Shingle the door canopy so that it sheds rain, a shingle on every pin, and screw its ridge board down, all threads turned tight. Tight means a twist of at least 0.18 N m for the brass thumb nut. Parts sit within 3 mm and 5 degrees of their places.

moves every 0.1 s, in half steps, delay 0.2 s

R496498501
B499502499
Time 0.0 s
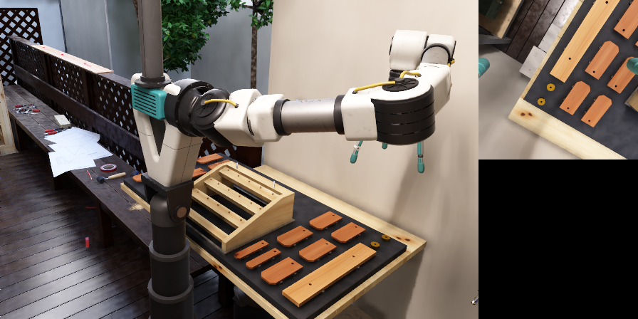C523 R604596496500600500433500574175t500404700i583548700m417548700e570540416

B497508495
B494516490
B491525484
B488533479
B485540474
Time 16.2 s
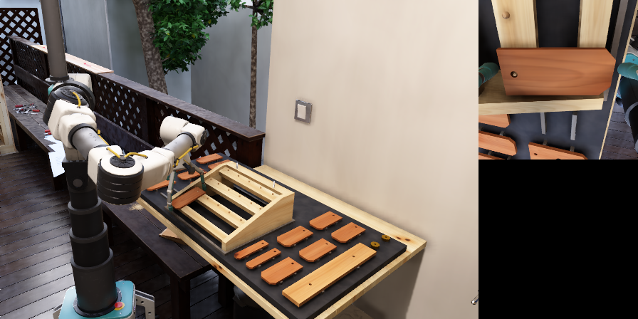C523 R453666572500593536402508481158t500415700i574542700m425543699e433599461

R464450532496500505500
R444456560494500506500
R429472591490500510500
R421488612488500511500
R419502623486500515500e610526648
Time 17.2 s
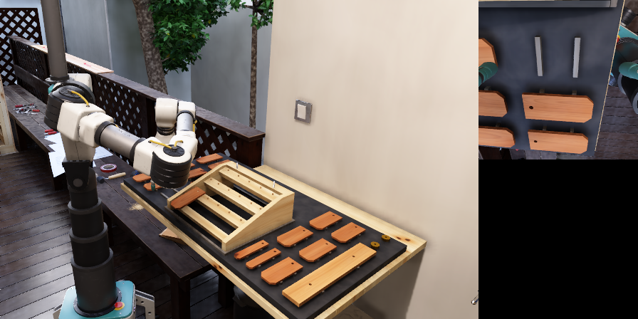C523 R433661599490596526402494482160t500414700i575543700m425543699e458603492

R445534579
R459536554496500505500
R475528531
hold
hold
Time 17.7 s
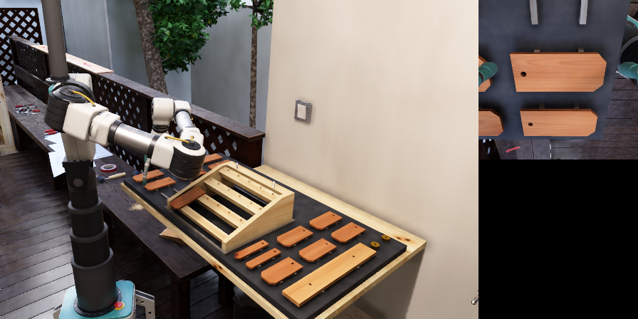C523 R422667615484597520402488482160t500414700i575543700m425543699e465610518

hold
hold
R494514506
R491526508
R491534511
R491530508
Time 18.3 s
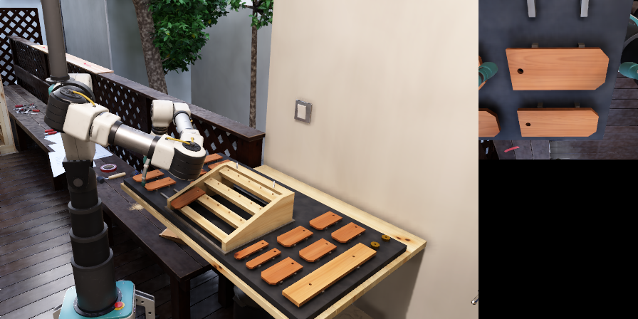C523 R421669616484597520402487482160t500414700i575543700m425543699e465611520

R494522506
hold
hold
R497500502
hold
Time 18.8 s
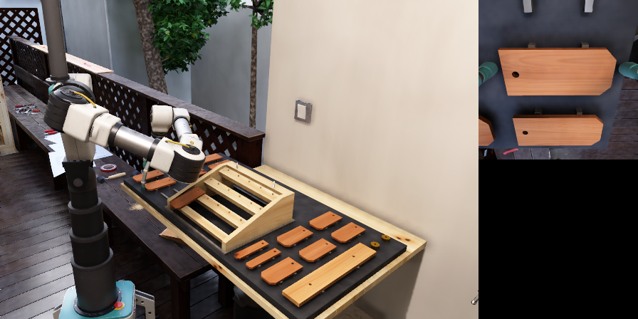C523 R420674618484597520402487482160t500414700i575543700m425543699e464615521

R497498502
Rt500509500i492495500
hold
Rt500508500i493496500
hold
Rt500504499i496497500
Rt500505499i495495500
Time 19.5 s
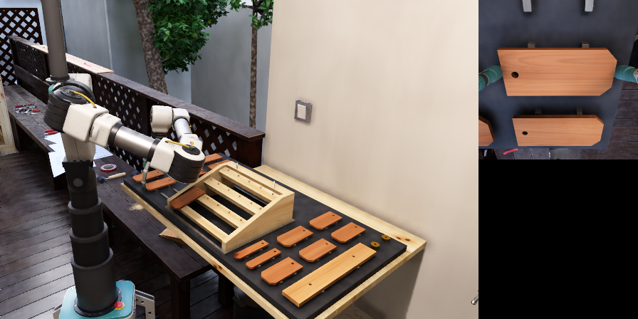C523 R420675618484597520402487482149t500422700i568540699m425543699e464615521

Rt500506499i493494500
Rt500507500i493492500
Rt500507502i492491501
Rt500507503i492489502
hold
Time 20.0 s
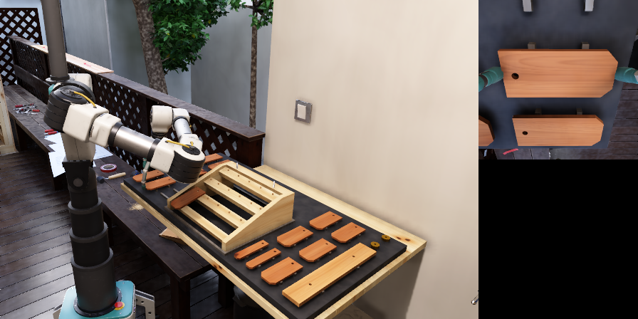C523 R420675618484597520402487482147t500424698i566540698m425543699e464615521

hold
hold
hold
R499476498
R504454492502500499500
R518430473502500496500
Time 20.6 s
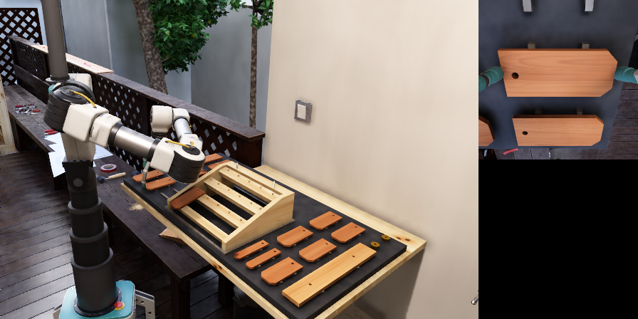C523 R420675618484597520402487482147t500423700i566539699m425543699e464615521

R529422454504500495500
R527438458
R516462470
hold
hold
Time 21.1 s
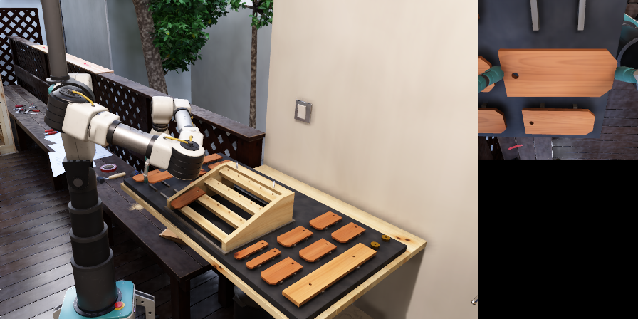C523 R424663612486597522402490482147t500423700i566539699m425543699e465609515

hold
hold
R504482492
R514468478501500497500
R532458454504500495500
R545458431506500494500
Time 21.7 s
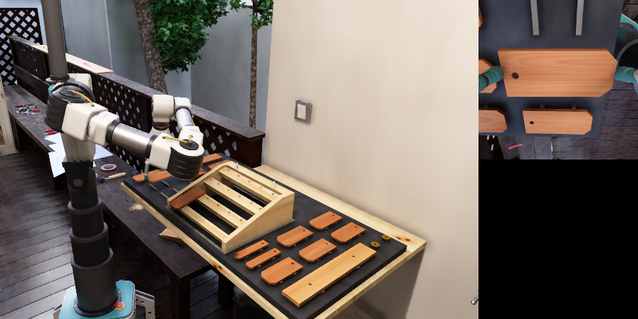C523 R425662611486597522402490482147t500423700i566539699m425543699e465607513

R559466409506500491500e457464362
R566474395508500490500
R574482387507500488500
R574486385509500489500
R576492384508500487500
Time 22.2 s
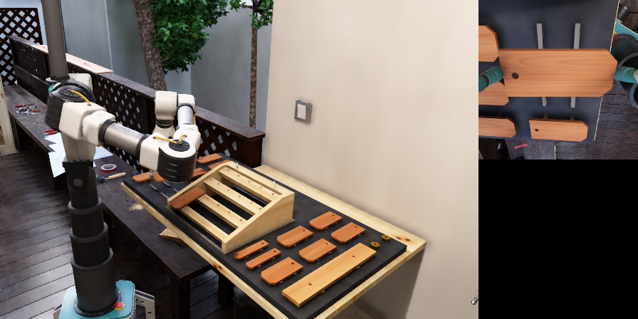C523 R434655598490596525402494482147t500423700i566539699m425543699e460601495

R576496384508500487500
R577502385508500487500
R577508390507500488500
R574516399505500489500
R567526416504500492500
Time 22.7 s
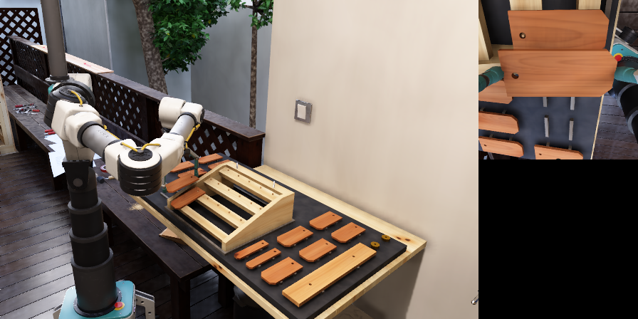C523 R449654576497595531402503482147t500423700i566539699m425543699e441597467

R550534442503500493500
R535540466
R519532485
R508520497501500497500
hold
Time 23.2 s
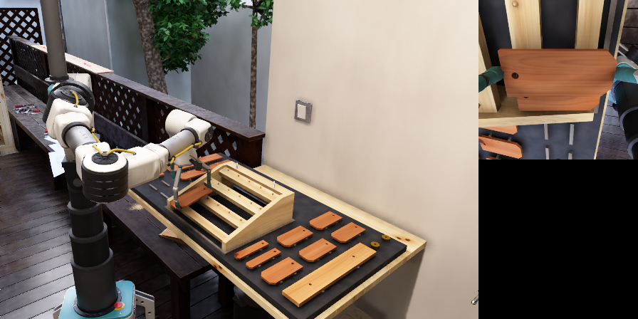C523 R461659561502594534402508482147t500423700i566539699m425543699e426594455

hold
hold
hold
R499506503
R502516503501500502500
R503522505
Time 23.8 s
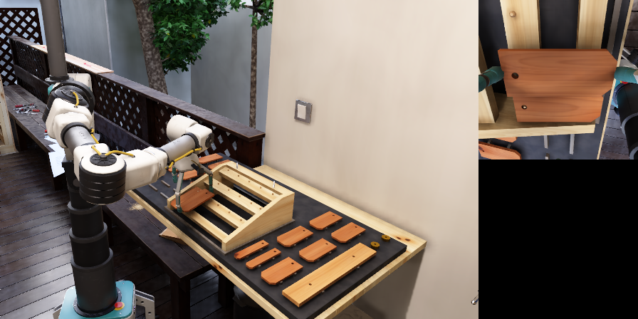C523 R463662560503594534402509482147t500423700i566539699m425543699e425595455

R503522505
R501516504
R501512504
hold
hold
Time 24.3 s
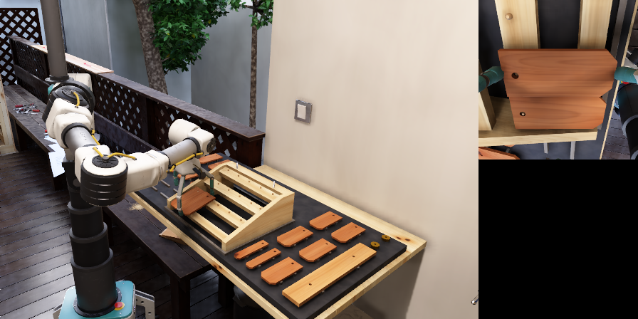C523 R463665561502594535402509482147t500423700i566539699m425543699e426596455

hold
hold
Rt500490500i508505500
Rt500491500
Rt500490500i509505500
R497498502
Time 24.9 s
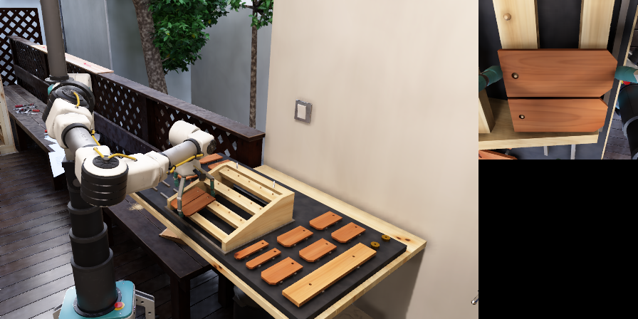C523 R464666561502594535402509482152t500419700i570541699m425543699e426597455

Rt500500499i500499500
hold
Rt500502500
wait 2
R491474501t500499500i501500500
R483452507
R463432527498500501500e514480507
R442430556496500505500
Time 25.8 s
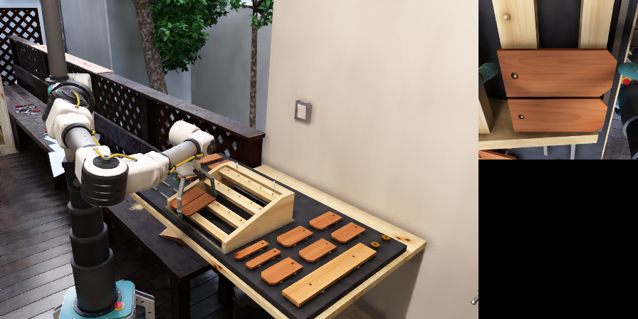C523 R464666561502594535402509482159t500415700i574543699m425543699e426597455

R424442588494500506500
R411462608493500507500
R406480622492500510500
R402494627492500510500
R403502628492500510500e607528640
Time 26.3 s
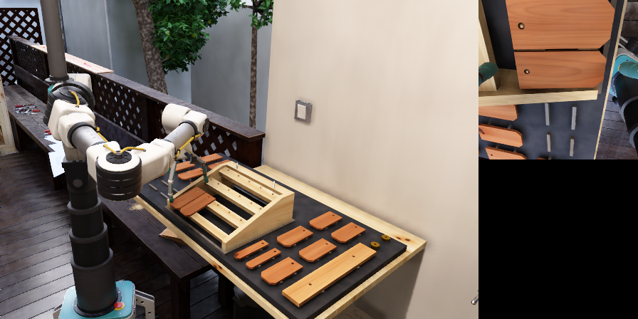C523 R454655571499594533402506482160t500414700i575543699m425543699e435596462

R403508628492500510500e599526653
R404510630492500510500e589526664
R404514630492500510500e576528673
R404516630492500510500e562526680
R403518628492500510500
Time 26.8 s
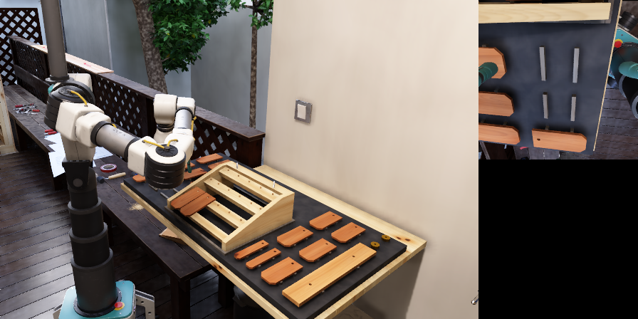C523 R436655595493596528402498482160t500414700i575543699m425543699e457601490

R403522628492500510500
R404526625492500510500
R411532618
R419538605496500505500
R436544580498500504500
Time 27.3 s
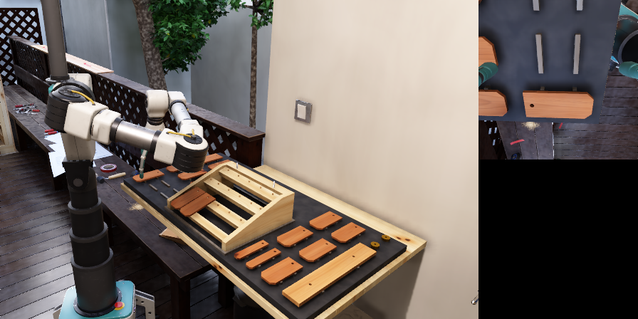C523 R418659619487597522402491482160t500414700i575543699m425543699e467607525

R455548555
R472536531
R486522515
R494508506500500500500
hold
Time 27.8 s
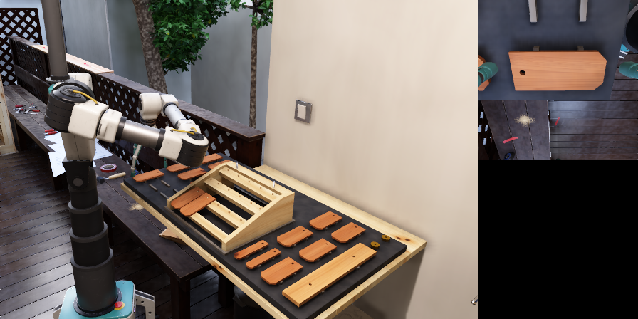C523 R407668634484597520402487482160t500414700i575543699m425543699e465613545

R497500502
hold
R497500502
R494512506
R492526510500498500500
R491534511
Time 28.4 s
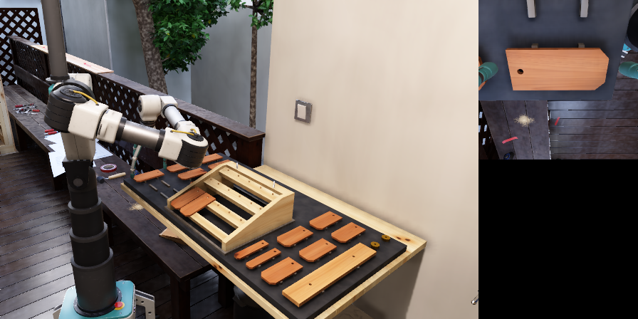C523 R406669634484597520402487482160t500414700i575543699m425543699e465613546

R490532510
hold
R495510503
R497504502
hold
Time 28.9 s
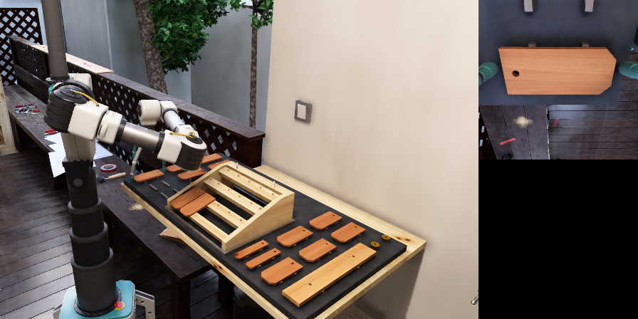C523 R405674636483597520403487481160t500414700i575543699m425543699e464616547

hold
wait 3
Rt500509500i491495500
hold
Rt500508500
Rt500504500i497499501
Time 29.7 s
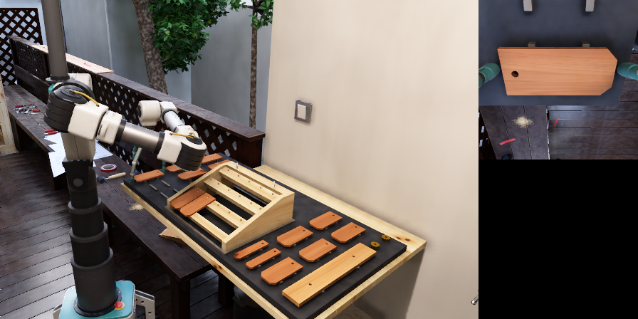C523 R405675636483597520403487481153t500419700i570540699m425543699e463617547

Rt500505499i496497501
Rt500506500i495495502
Ri493493502
Rt500505501i492491502
Ri491489501
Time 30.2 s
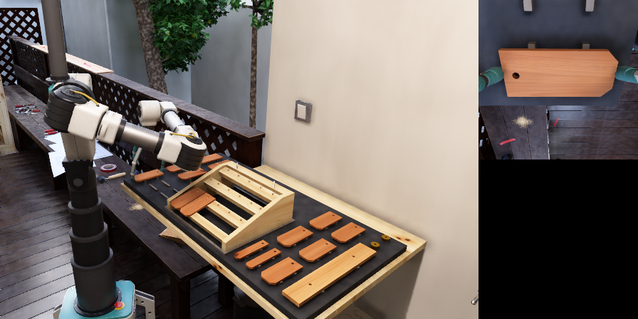C523 R405675636483597520403487481148t500424699i567540700m425543699e463617547

Rt500505502i491488501
hold
hold
hold
R501476497
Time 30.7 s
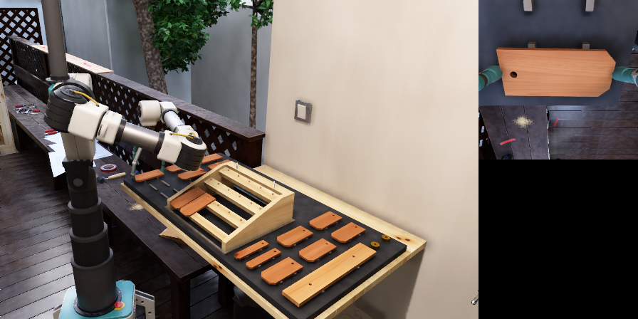C523 R405675636483597520403487481147t500422700i565538700m425543699e463617547

R506452491
R520430469501500497500
R535424452502500496500
R532440452
hold
hold
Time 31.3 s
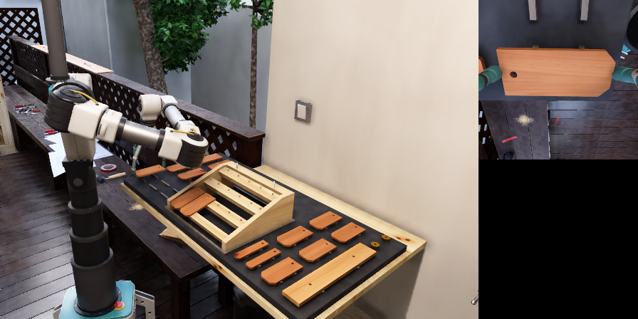C523 R408667633484597520403488481147t500422700i565538700m425543699e465612544

hold
hold
hold
R506482491
R518468476501500497500
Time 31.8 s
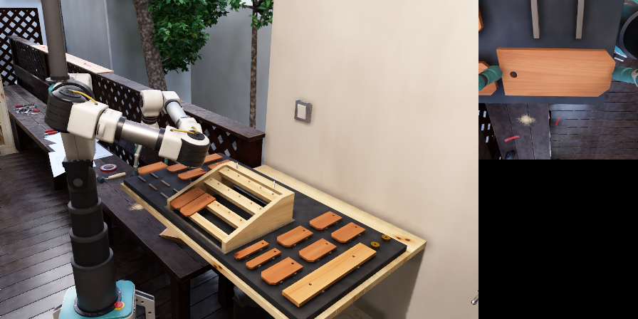C523 R411662628485597521402489481147t500422700i565538700m425543699e467610539

R536458449502500496500
R553460425
R569468405504500495500
R577476392504498495500
R581482385506498494500
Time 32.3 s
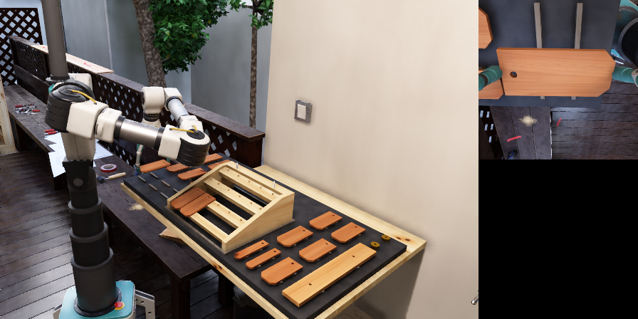C523 R415657623486597522402490481147t500422700i565538700m425543699e467606531

R582488382506498494500
R583492381507500493500e436476316
R582494382506500491500
R585494382506500491500
R582494382506498491500
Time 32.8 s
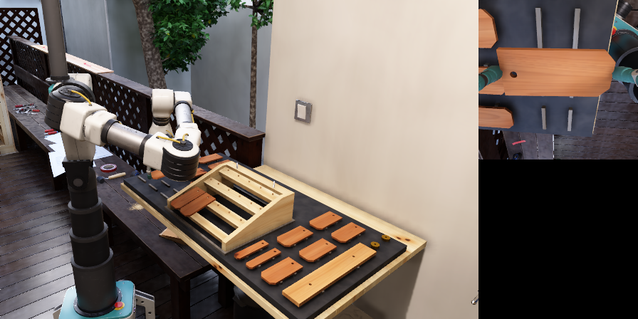C523 R431654601489596526402494480147t500422700i565538700m425543699e461603499

R585494382506498491500
R583496381506498491500
R585498382504500492500
R585500382504500492500
R586504384504500492500
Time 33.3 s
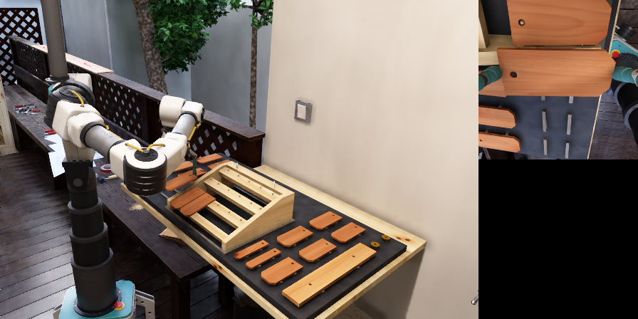C523 R447653579494595530402501479147t500422700i565538700m425543699e443598470

R585508387504500492500
R581516395504500492500
R574524409503500493500
R557536435
R540540463
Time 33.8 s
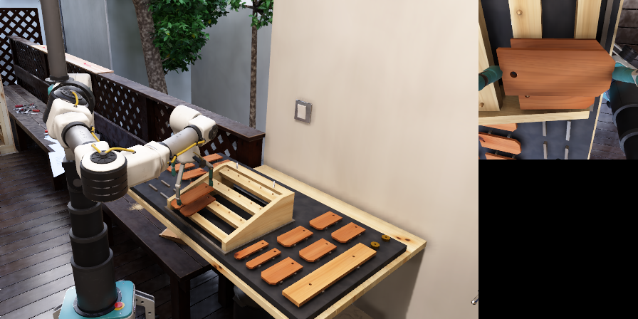C523 R465655555499594534402506479147t500422700i565538700m425543699e422593452

R522534483
hold
hold
hold
hold
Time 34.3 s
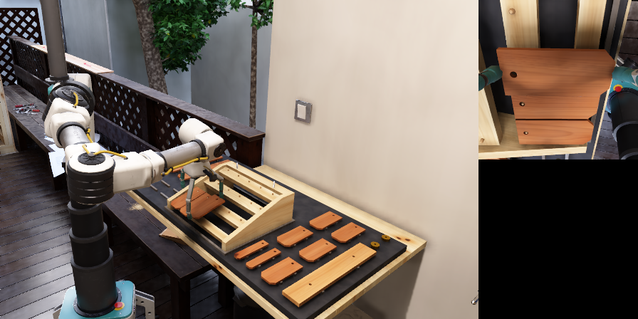C523 R472661548500594534403507479147t500422700i565538700m425543699e420593451

hold
R499506503502500499500
R501516504
R503522505
R503520505
R502516506
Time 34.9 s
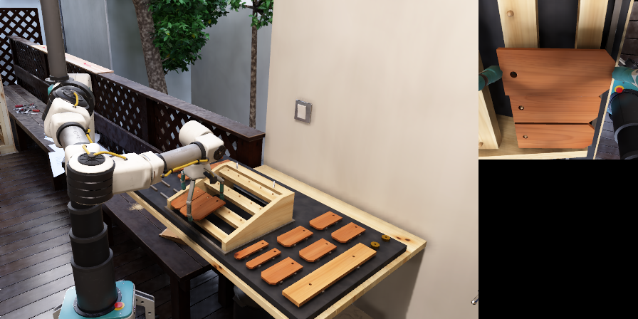C523 R472663548500594535402508479147t500422700i565538700m425543699e420593451

R501512504
hold
hold
hold
hold
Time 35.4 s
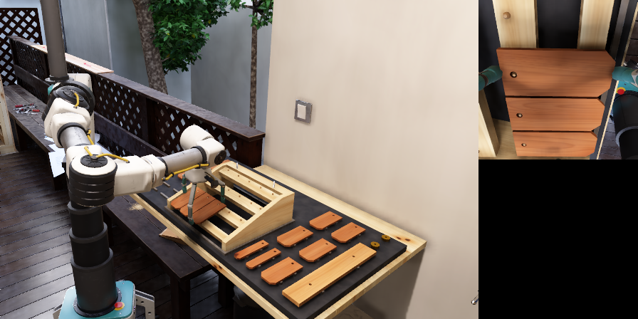C523 R473666549500594535403508479147t500422700i565538700m425543699e421595452

Rt500490500i509505500
R497498502501498502500t500491500
Rt500490499i510506499
Rt500497499
R497498502500500500500t500501500i501501500
Rt500503500i499499500
Ri498499500
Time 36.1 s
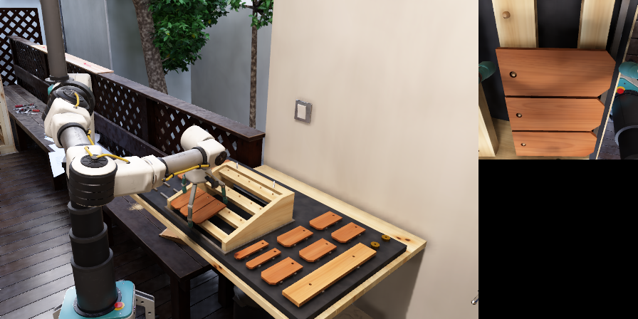C523 R473666549499594535403507478162t500411699i576544699m425543699e421595452

Rt500502500
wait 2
R495476503t500499500i501501500
R491454511
R488432539498500501500e526488514
R484424573497500502500e559494537
R486426608494500506500
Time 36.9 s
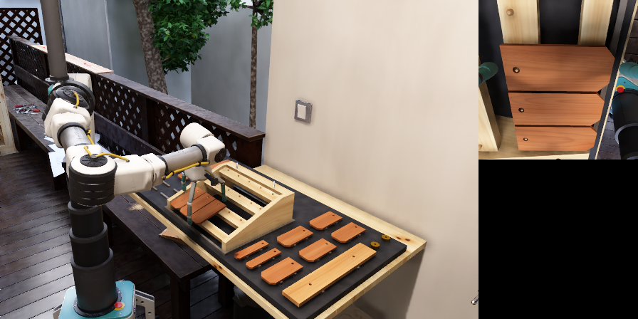C523 R472663549500594535403508479160t500414699i575543699m425543699e421594452

R488432629493500507500
R490440642491502508500
R490446647491502508500
R491450651491502508500
R492456653491502508500
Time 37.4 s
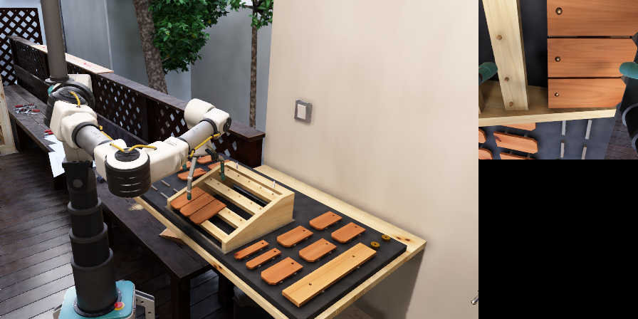C523 R471650569496595532402503479160t500414699i575544699m425543699e438595464

R491464654491500508500
R491476654491500508500
R489496652491500508500
R490518649491502508500
R488552636493502507500
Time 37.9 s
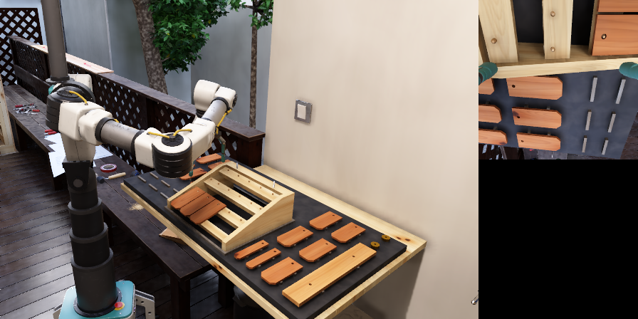C523 R470644597490596526402495479160t500414699i575544699m425543699e459595492

R489582616493502507500
R491602586
R492608559496502505500
R492598534
R492580520
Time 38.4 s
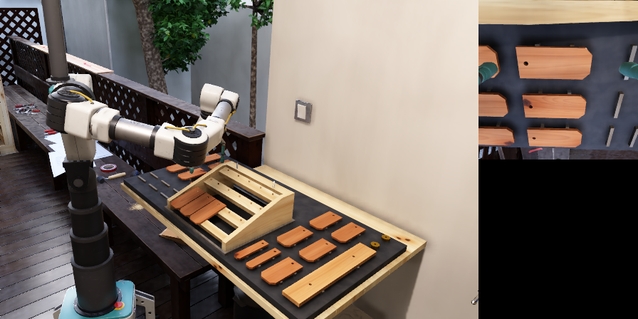C523 R468656620485597521403489481160t500414699i575544699m425543699e467599517

R493552512500500500500
R494528506
hold
hold
hold
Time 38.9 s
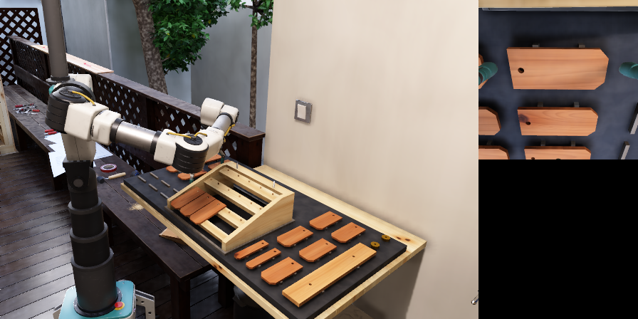C523 R467668623484597520403488481160t500414699i575544699m425543699e467606521

hold
R494512506498500501500
R492526510
R491534511
R492532510
R494522506
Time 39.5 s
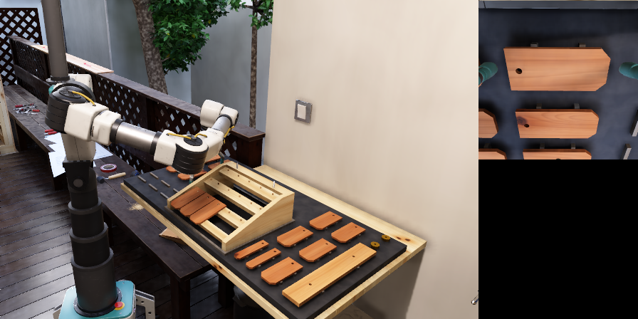C523 R467671624483597520403487481160t500414699i575544699m425543699e466607522

hold
hold
hold
R497498502
hold
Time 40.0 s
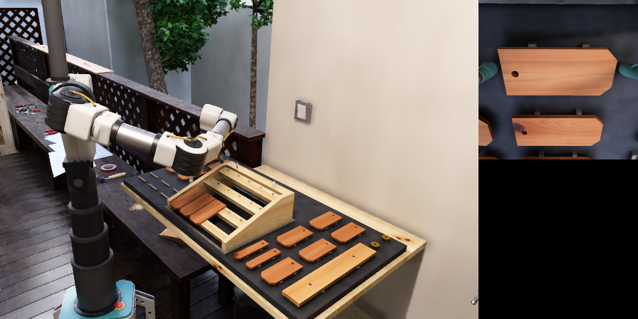C523 R466675625483597520403487481160t500414699i575544699m425543699e466609523

Rt500510500i491495500
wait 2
Ri497498500
Rt500503501i496496501
Rt500505501i495494501
Rt500506502i494493502
Rt500507502i494491503
